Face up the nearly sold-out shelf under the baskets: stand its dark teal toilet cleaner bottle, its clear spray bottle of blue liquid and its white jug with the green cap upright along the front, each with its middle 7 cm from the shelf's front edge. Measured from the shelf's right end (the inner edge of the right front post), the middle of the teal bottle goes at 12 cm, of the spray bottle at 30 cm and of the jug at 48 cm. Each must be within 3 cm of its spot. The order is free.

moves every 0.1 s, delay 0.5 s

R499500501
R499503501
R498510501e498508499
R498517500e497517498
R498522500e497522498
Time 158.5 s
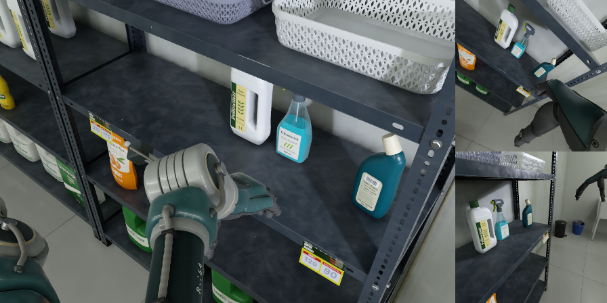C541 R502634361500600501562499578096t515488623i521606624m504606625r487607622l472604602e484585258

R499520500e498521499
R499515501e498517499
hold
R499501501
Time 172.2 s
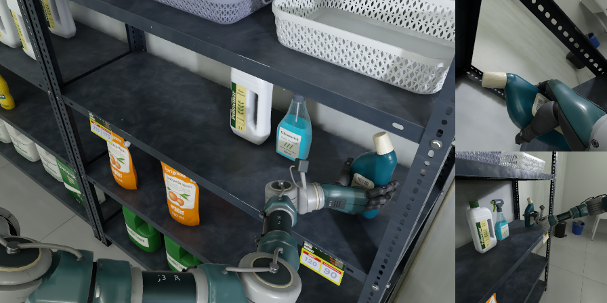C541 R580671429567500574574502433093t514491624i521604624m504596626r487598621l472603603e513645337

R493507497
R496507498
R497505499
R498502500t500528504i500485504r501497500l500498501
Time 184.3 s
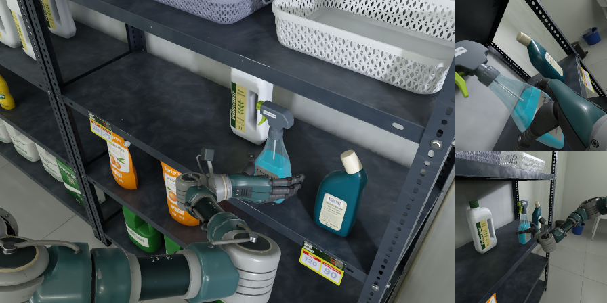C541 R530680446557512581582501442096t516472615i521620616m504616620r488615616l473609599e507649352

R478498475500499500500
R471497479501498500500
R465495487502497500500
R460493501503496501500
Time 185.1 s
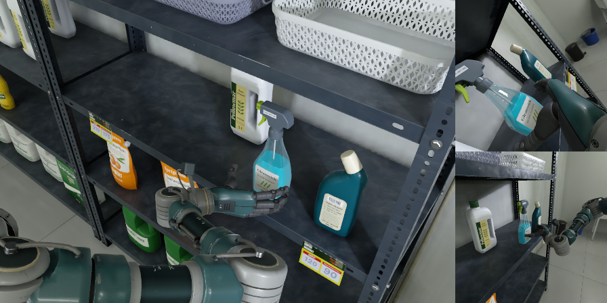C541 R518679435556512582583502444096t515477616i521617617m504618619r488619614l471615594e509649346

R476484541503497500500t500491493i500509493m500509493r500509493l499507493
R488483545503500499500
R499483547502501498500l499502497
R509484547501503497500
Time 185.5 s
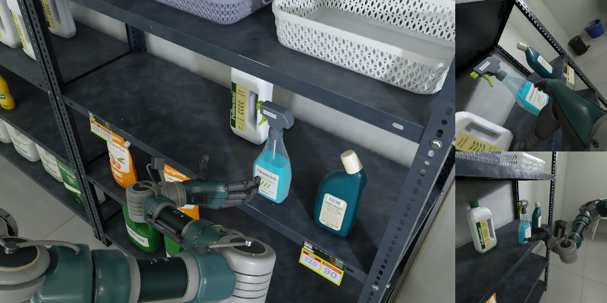C541 R501675441550509586586505450096t515476616i521617617m504618619r488619614l471615594e506652352

R515485545501503497500
R517487540501503498500
R516489533501503498500
R512492523
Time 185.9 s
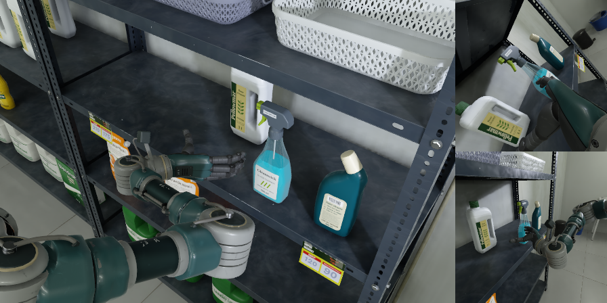C541 R493670456547506588588507452096t515467610i521626610m504626612r488627608l470622587e498652367

R508495514500501499500
R504497506
R501498502
hold
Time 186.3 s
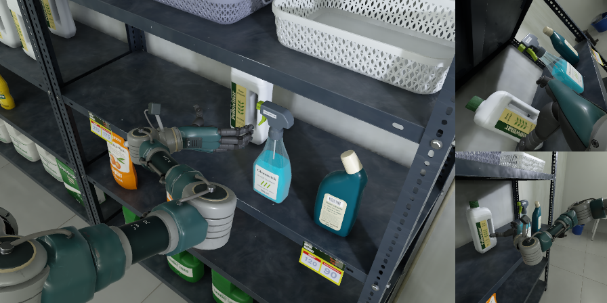C541 R499664475551502586586505449096t515467609i521627610m504627611r488628607l471620589e491648379

hold
R502500506500501500500
R506499513500502500500
R511499521500502499500
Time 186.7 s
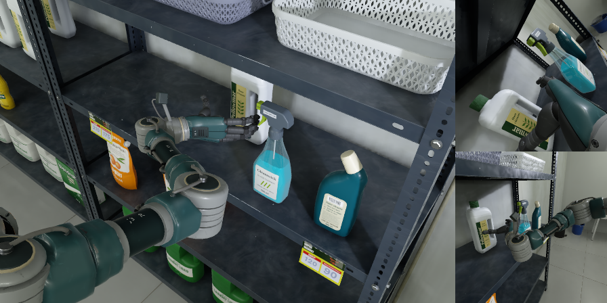C541 R503661482553501585585504447096t515467609i521627610m504627611r488628607l471620589e487646383

R516499526500502499500
R518500527
R517499526500501500500t500502502i500497502m500497502r500497502l501499502
R514499522t500504504i500495504m500495504r500495504
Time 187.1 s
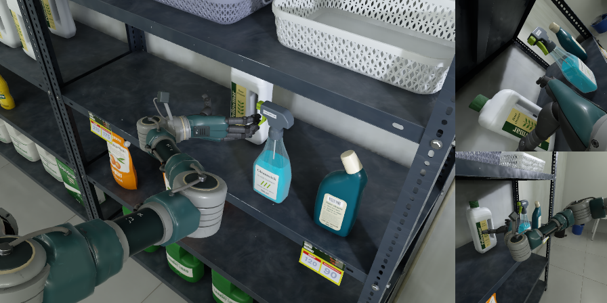C541 R504661484554501584584504446096t515467609i521627610m504627611r488628607l471620589e487646384

R511499518t500504504
R508499514t500506503i500497501m500499500
R506499510t500499500i500499501m500500501
R503499504t500502501i500498501m500498501
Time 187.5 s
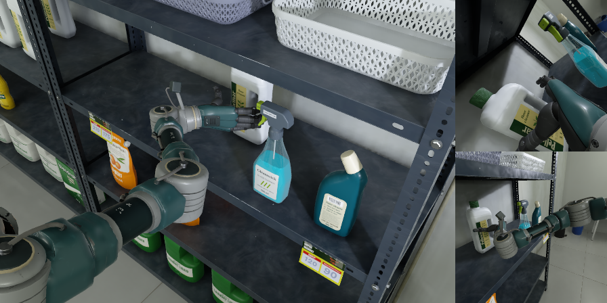C541 R511661494556501583583503444096t515467609i521627610m504627611r488628607l471620589e478645391

R501499500r500494504l500496504
Rt500503502i500498502r500499501l500501500
Rr500495504l500496504
Rt500502501i500498501m500499501r500497503l501500500
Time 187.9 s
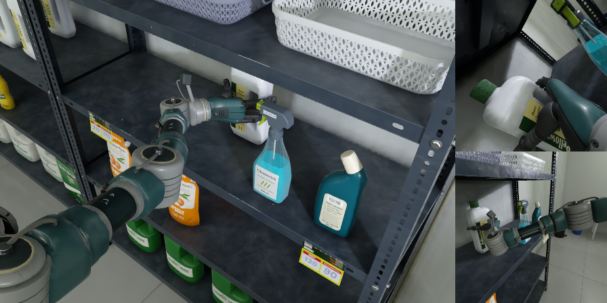C541 R516661501556501583583503444096t515471613i521622613m504622615r488623611l471619590e467643398

Rt500503501i500497501m500498501r500495504l500499501
Rt500503502i500497502m500497502r500496503l500499501
R499498498t500503502i500498502l500499501
Ri500498502m500497502r500497501
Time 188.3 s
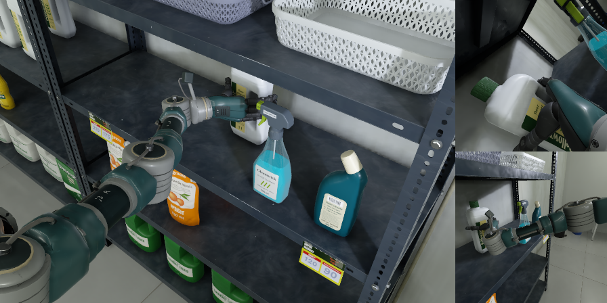C541 R517661503556501583583503444096t515473614i521620615m504621616r488620613l471618591e462642400

Rt500503501i500497502l500499501
Rt501504501i500496502m500497502
Rt501504502
Ri500496502m500498502
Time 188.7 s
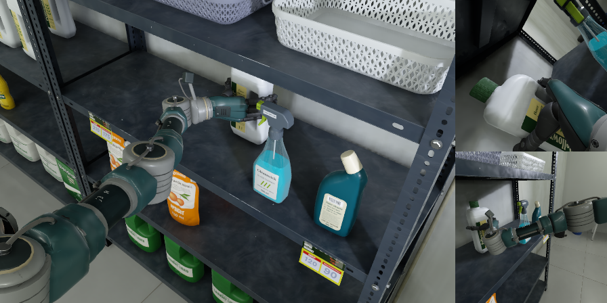C541 R517661503556501583583503444096t515476616i521618616m504618617r488616617l472616593e462642400

R498498498m500498501
Rt501502501
R498499498t501503501i500496502m500498501
hold
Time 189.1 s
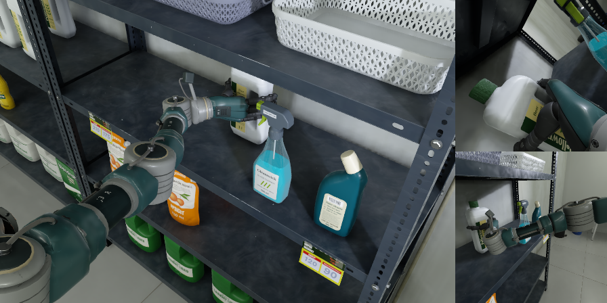C541 R517661503556501583583503444096t515479617i521616618m504615619r488614617l472615594e463642400

Rt501503501i500496502m500498501
Rt500504502i500495502
Rt500505502i500494503m500497501
Rt501506503
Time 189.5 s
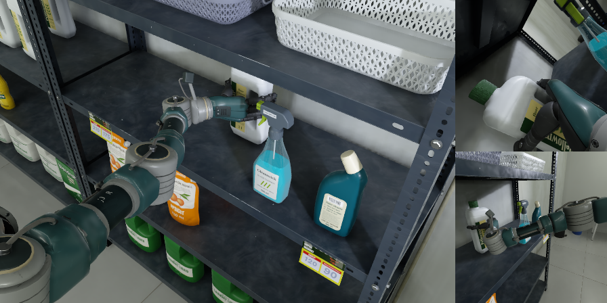C541 R517661503556501583583503444096t515480618i521615619m504613620r488614618l472615594e464642399

Rt501508503i500494503
Rt501510503i500493503m500497501r500499500
Rt501512504i500491504m499496502l500499501
Rt501512504m499495502
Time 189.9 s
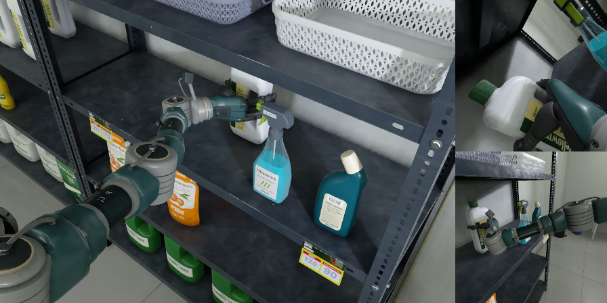C541 R517661503556501583583503444096t515481619i521614619m504612621r488613618l472615594e464642399

hold
Rt501514504i499490504m500495501l500499501
Rt501516505
hold
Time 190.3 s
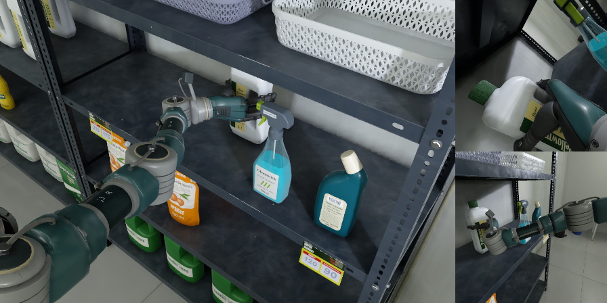C541 R517661503556501583583503444096t515482619i521614620m505611622r488613618l472615594e463642399

Rt501517505i499488504m500495501l500499501
Rt501519505m500494501
hold
Rt501521505i499488504m500493501l500499501
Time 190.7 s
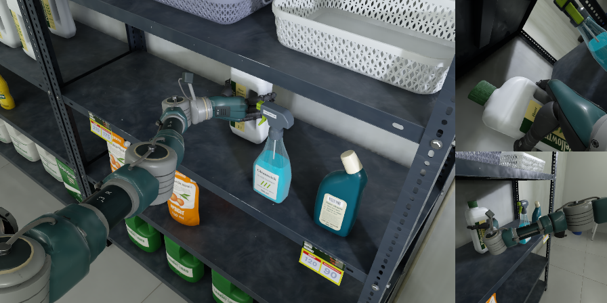C541 R517661503556501583583503444096t515482619i521613620m504610623r488612618l472614595e463642399

Rt501522505r500499501
R501499497
Rt500523504i500486504m500492501
Rt500524505r500498501l500492505
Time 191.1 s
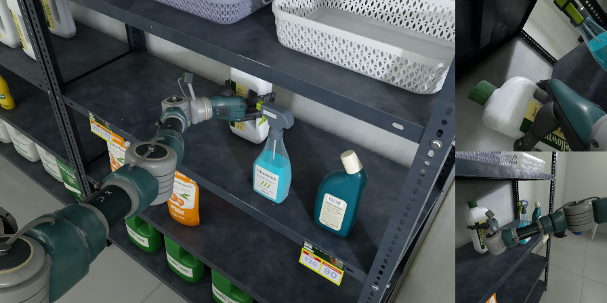C541 R517661503556501583583503444096t515482619i521612620m504610623r488612618l472613596e463642399

Rt500525505m500491502r500497501
Rt500526505i499485505m500490502l500499500
R500498498t499528505m500490502r500497501l500499500
R497492496
